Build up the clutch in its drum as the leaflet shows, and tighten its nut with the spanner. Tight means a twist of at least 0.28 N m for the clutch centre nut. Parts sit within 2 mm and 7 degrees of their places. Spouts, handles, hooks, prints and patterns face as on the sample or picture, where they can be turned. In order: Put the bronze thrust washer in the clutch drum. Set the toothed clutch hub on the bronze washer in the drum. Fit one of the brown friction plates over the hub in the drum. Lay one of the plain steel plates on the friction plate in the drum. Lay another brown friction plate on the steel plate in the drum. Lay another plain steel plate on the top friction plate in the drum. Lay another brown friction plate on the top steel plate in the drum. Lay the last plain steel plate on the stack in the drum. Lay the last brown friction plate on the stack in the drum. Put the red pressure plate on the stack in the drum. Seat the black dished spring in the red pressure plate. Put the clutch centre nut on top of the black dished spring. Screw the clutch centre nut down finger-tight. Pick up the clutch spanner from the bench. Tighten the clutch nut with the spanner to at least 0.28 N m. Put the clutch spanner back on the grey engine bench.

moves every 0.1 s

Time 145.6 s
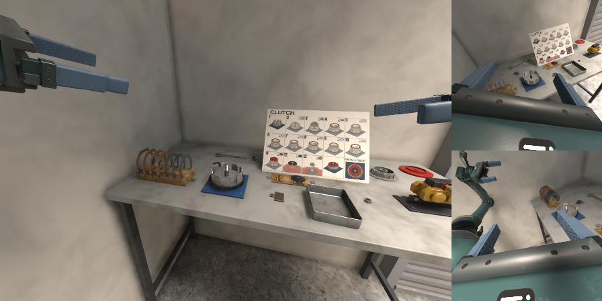C522 R559509308410520538541509591110e627565261 L455495322557519580572536440110e380546281 E502521

hold
R500499500 L500498500
R500495500e500495500 L500494500e500494500
R500489500e500489500 L500489500e500489500
R500483500e500483500 L500484500e500484499
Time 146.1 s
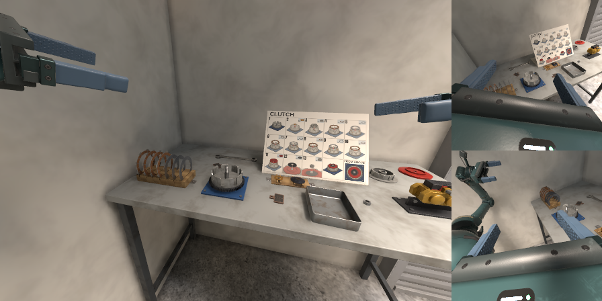C522 R559509308410520538541509591110e627566261 L454494322557519580572536440110e381547281 E502521

R500478500e500479501 L500479500e501480501
R500474500e500475502 L500474500e502475503
R500474500e500475501 L500474500e502475502
R500476500e500476500 L500476500e500476500
R500478500e500478499 L500478500e499478499
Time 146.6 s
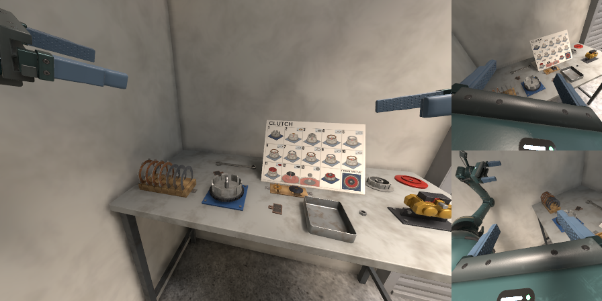C522 R559508308410520538541509591110e627565262 L455493322557519580572536440110e381546282 E502521

R500477500e500477500 L500477500e500477500
R500477500e500477500 L500477500e500477500
R500477500e500477500 L500477500e500477500
R500478500e500477500 L500478500e500477499
R500479500e500479500 L500479500e499479499
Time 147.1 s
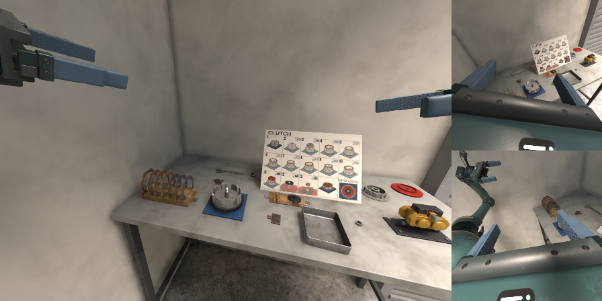C522 R559508308410520538541509591110e627565262 L455493322557519580572536440110e381546282 E502521

R500479500e500479500 L500479500e500479500
R500478500e500479500 L500479500e500479500
R500478500e500478500 L500478500e500479500
R500479500e500479500 L500479500e500479500
R500481500e500480499 L500480500e500480500
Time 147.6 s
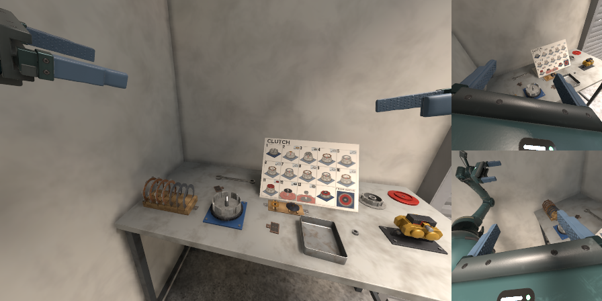C522 R559507308410520538541509591110e627565262 L455493322557519580572536440110e381546282 E502521

R500480500e500479499 L500480500e500479500
R500478500e500478500 L500478500e500478499
R500479500e500479500 L500479500e500479500
R500481500e500481499 L500481500e499481499
R500485500e500484497 L500486500e497484497
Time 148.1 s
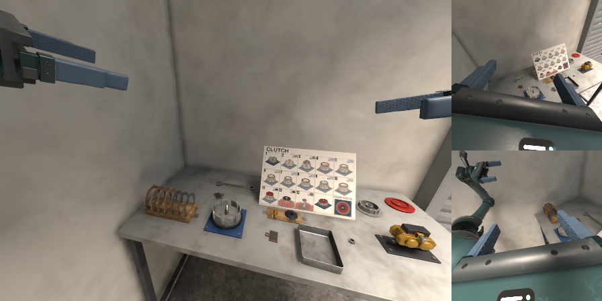C522 R559508308410520538541509591110e627565261 L455494322557519580572536440110e381546282 E502521

R500491500 L500491500e497491497
hold
L500499500
hold
hold
hold
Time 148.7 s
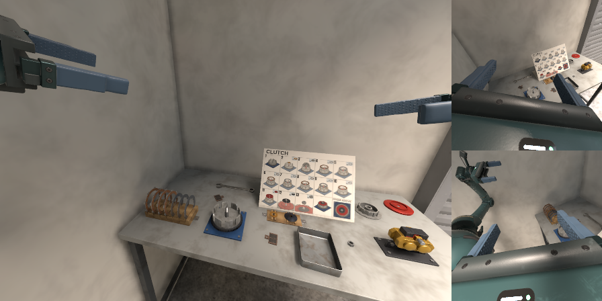C522 R559509308410520538541509591110e627565261 L455495322557519580572536440110e380546281 E502521

hold
B501497503
B504492506
B506486511
B508481514
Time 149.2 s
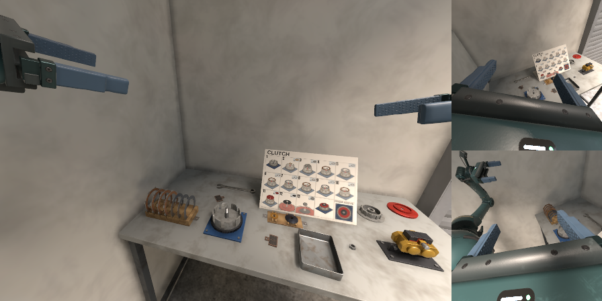C522 R559509308410520538541509591110e626565260 L455495322557519580572536440110e380546282 E502521

B510477518
B512473521
B514470525
B515467527
B516465528
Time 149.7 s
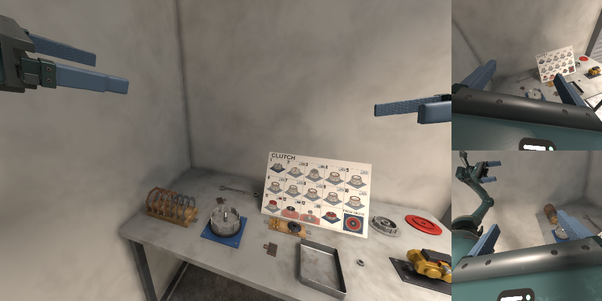C522 R559509308410520538541509591110e625565259 L455495322557519580572536440110e379546282 E502521

B517462529
B518462530
B518462531
B517462531
B516463529
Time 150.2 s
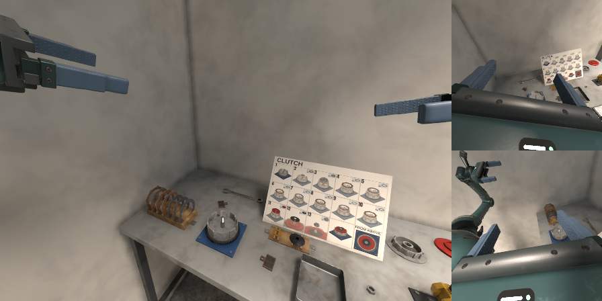C522 R559509308410520538541509591110e625565259 L455495322557519580572536440110e379546282 E502521

B516465527
B515468525
B513471524
B511475520
B509479517
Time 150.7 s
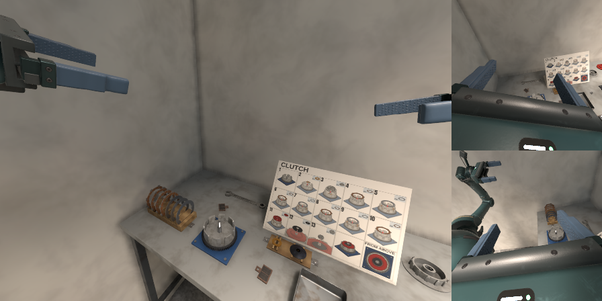C522 R559509308410520538541509591110e626565260 L455495322557519580572536440110e380546282 E502521

B507484513
B505489509
B503494505
hold
hold
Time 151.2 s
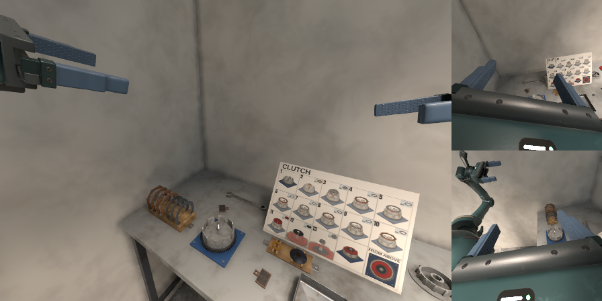C522 R559509308410520538541509591110e627565261 L455495322557519580572536440110e380546281 E502521

hold
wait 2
E492509
E470532
E442561
E422581
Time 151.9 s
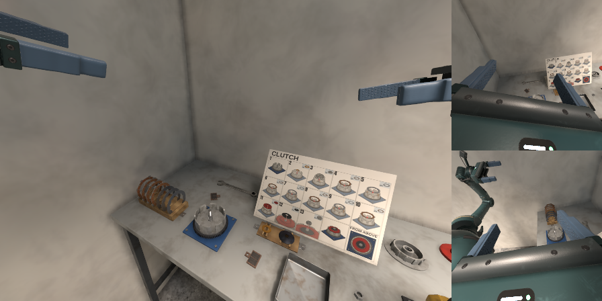C527 R551507313407520530532509594110e623563273 L446493318549519585577536447110e376544270 E497527

E423580
E445558
hold
hold
hold
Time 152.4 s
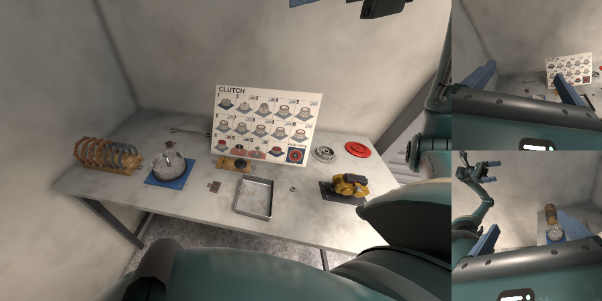C544 R526501326402520503505509599110e606557307 L423486302524519595588536470110e369538237 E481544

hold
hold
hold
L502504502499500500460
L506510505499501500460
L511521511498501500460
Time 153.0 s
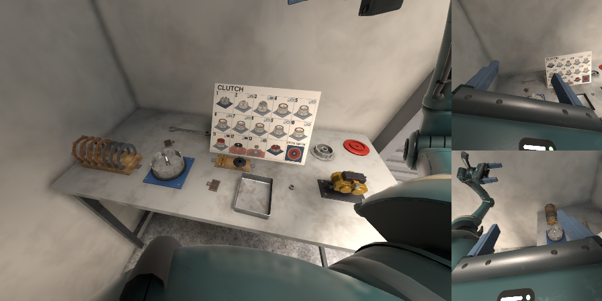C544 R525501326402520503505509600110e606557307 L425489303525520595588536469096e369539237 E481544

L515529515496502499460
L520538519495503499460
L523543522494503499465
L525546523494503500500
L525545523494503499500
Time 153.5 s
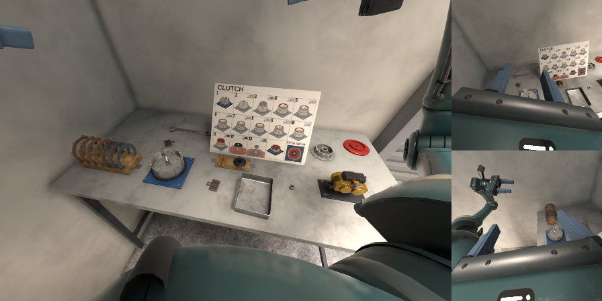C544 R525501326402520503505509600110e606557307 L436510314529528591587532462051e371547241 E481544

L524545523494503499500
L524546523494503499500
L524545523494503500500
L525546523494503499500
L524545523494503499500
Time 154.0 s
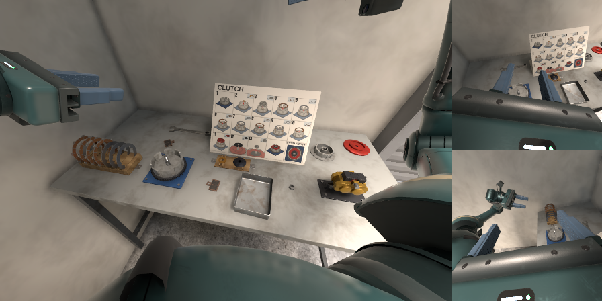C544 R525501326402520503505509600110e606557307 L449534326535538586585526454047e376558250 E481544

L524545522494503499500
L524545522494503500500
L525545522494503500500
L525546523494503499500
L524545523494503499500
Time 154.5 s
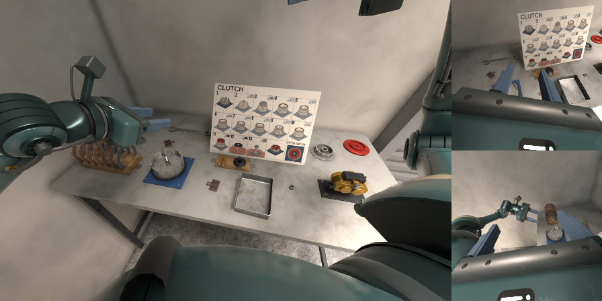C544 R525501326402520503505509600110e606557307 L462557338540546579583519447047e385569258 E481544

L523545522494502499500
L524545522494502499500
L525545522494503499500
L524545522494503500500
L524545522494503500500
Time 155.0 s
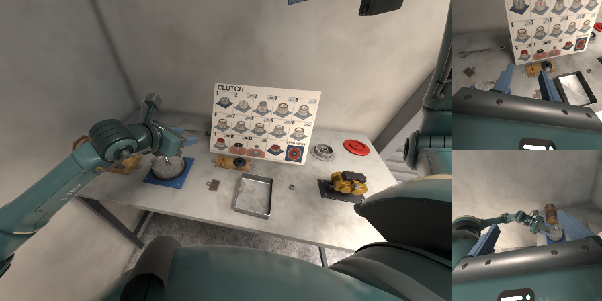C544 R525501326402520503505509600110e606557307 L474581350544554572580512442047e397579264 E481544

L524544522494503499500e522510513
L524544522494503499500e523508513
L524544523494503499500
L524545523494503499500
L523544522495503499500
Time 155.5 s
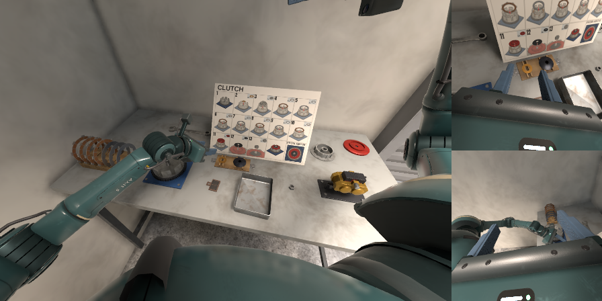C544 R525501326402520503505509600110e606557307 L487604361548561563577504436047e410584271 E481544

L521539519495502499500
L518533517496502500500
L512523512497501500500
L507514508498501500500
L503506503
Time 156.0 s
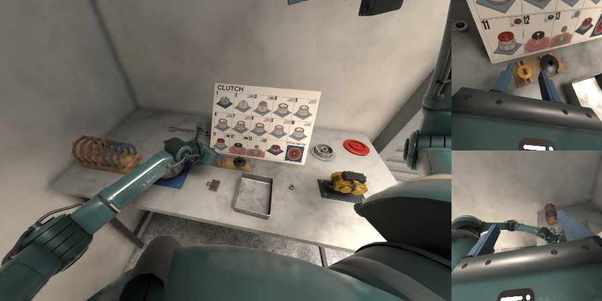C544 R525501326402520503505509600110e606557307 L494618368551564557575500434047e422585276 E481544

L501501501
hold
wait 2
L501504501
L504509503
L507517506
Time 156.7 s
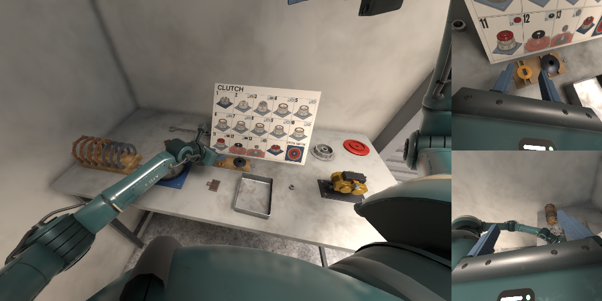C544 R525501326402520503505509600110e606557307 L495619369551564558575500434047e423585276 E481544

L509521509
L508521508
L506518506
L503515503500499500500
L502511502
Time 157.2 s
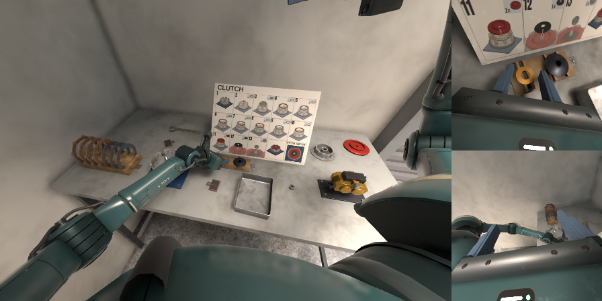C544 R525501326402520503505509600110e606557307 L498629372550564558575500434047e430586277 E481544

hold
L500502500
hold
L500500500500500500460
L500499500500500500460
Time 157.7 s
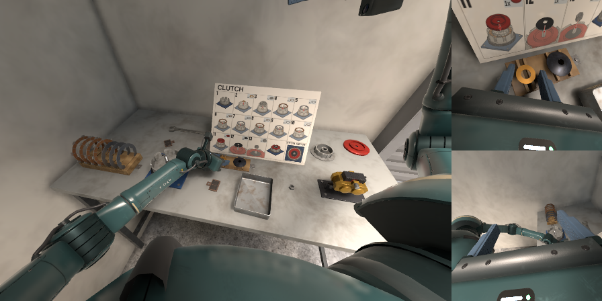C544 R525501326402520503505509600110e606557307 L499631372550564558575500434040e431587277 E481544

L500499500500500500460
L500500500500500500464
hold
L500500500
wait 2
L500495500
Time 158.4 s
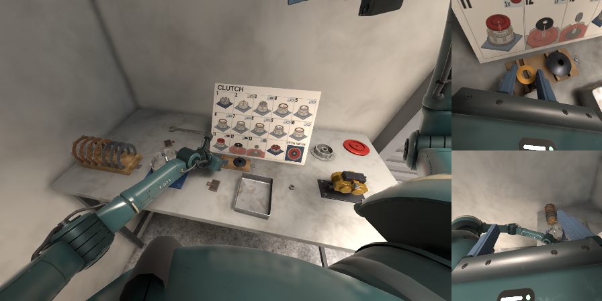C544 R525501326402520503505509600110e606557307 L499631372550564558575500434035e431587277 E481544

L499489500
L498478500
L493472499
L477473495
L461478491
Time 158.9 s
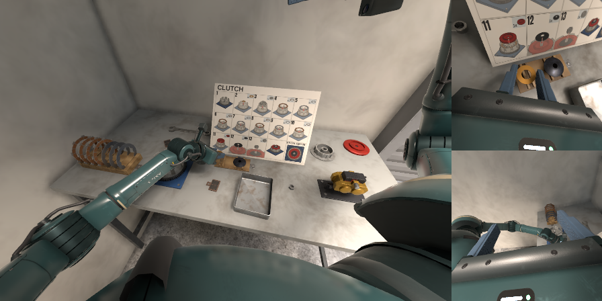C544 R525501326402520503505509600110e606557307 L492619371550564558576500435035e424584277 E481544

L452481490
L451482489
L452483489
L452483489
L451483489
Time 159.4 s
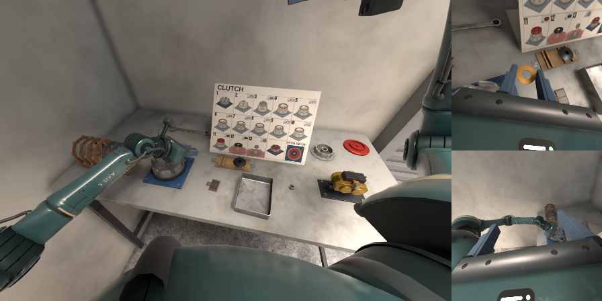C544 R525501326402520503505509600110e606557307 L467609365550564558576500434035e404581269 E481544

L451483489
L451484489
L455487490
L466498493
L480509496
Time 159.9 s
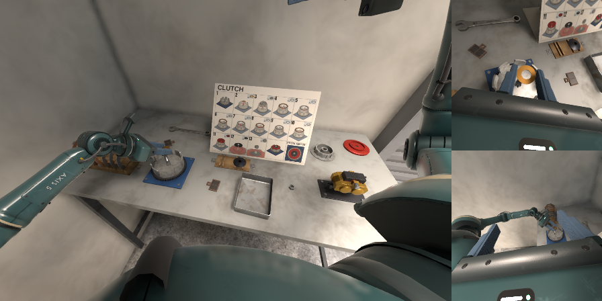C544 R525501326402520503505509600110e606557307 L445604360550564558575500434035e391577259 E481544

L491515498499500500500
L497513499
hold
L500503500
hold
hold
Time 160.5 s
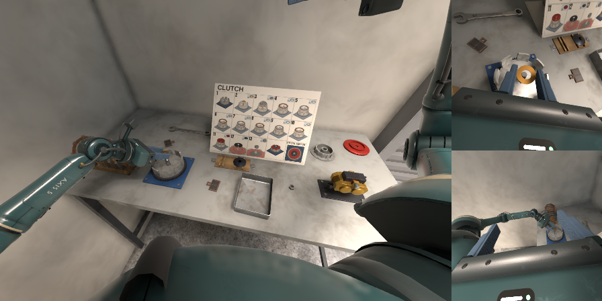C544 R525501326402520503505509600110e606557307 L444609360550564557575500434035e391579258 E481544

L500502502
L501505504501500500500
L501510503
L500513501
L500514500
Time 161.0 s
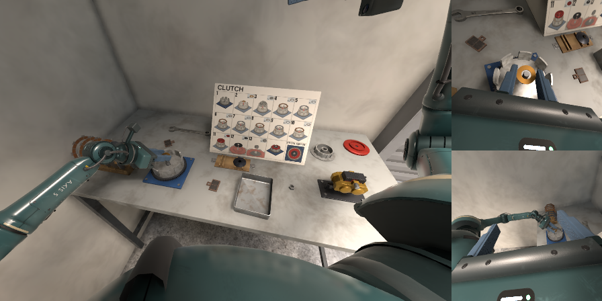C544 R525501326402520503505509600110e606557307 L444613361550564558575500434035e392580258 E481544

L500514500
L501514500
L500514500
L500514500
L500514500
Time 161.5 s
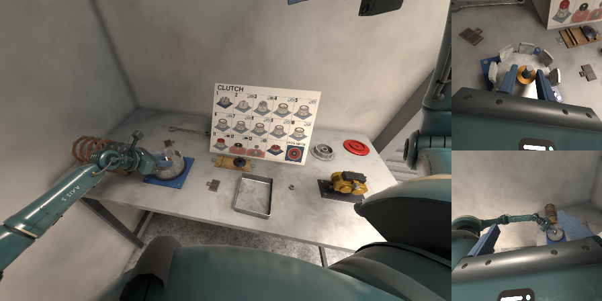C544 R525501326402520503505509600110e606557307 L444620361550564558575500434035e394583257 E481544

L500512500
L500509500
L500505500
L500504500500500501510
hold
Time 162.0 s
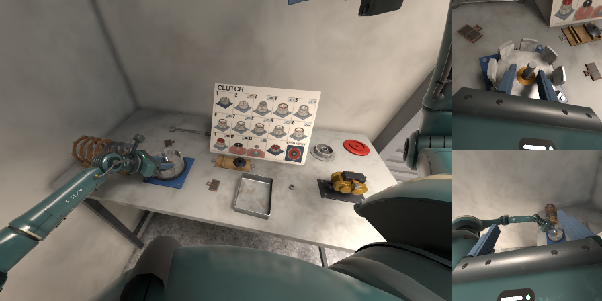C544 R525501326402520503505509600110e606557307 L444623362550563559576501435044e395584257 E481544

hold
L502504498
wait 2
R503504502500501499460 L502499498
R507509505499503498460 L502492498
R514518510498505497460 L501479500
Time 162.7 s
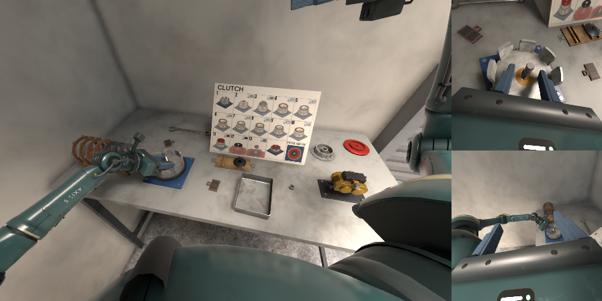C544 R527503328403522505508510599093e607558306 L444621361550564558575501434045e395584257 E481544

R519526514498507496460 L498468499500501500500
R525535518497509495460 L490467494500503500500
R529540520496511493460e506526480 L480471486500505500500
R530542522496512493465 L469478478500507500500
R530542522496512492500 L460484472499508499500
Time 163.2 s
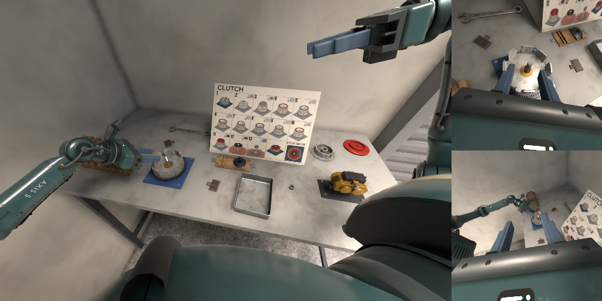C544 R541523338408532521527514595048e611569296 L434606354554564554570501429045e387577253 E481544

R531543522496511492500 L455488470499508499500
R532543522496512492500 L455488470500507500500
R532543523496512493500 L456488469500507500500
R532543523496512493500 L457488469500508500500
R532542522496512493500 L460489473500507500500
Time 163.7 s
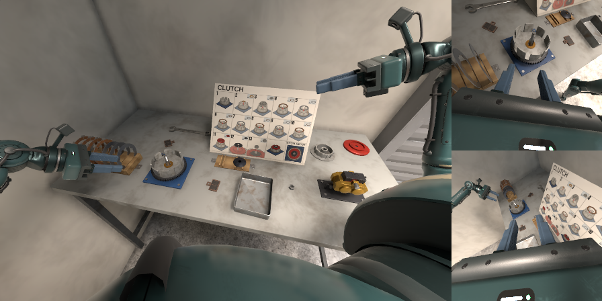C544 R558545349419545537548516586036e610580287 L411600339561564546560501420045e377572239 E481544

R532542522496512492500 L466491477499506500500
R532542522496512493500 L476494483499504499500
R532543522496512493500 L485496490
R532543522496512493500 L494499496500501500500
R533542522496512492500 L498500499
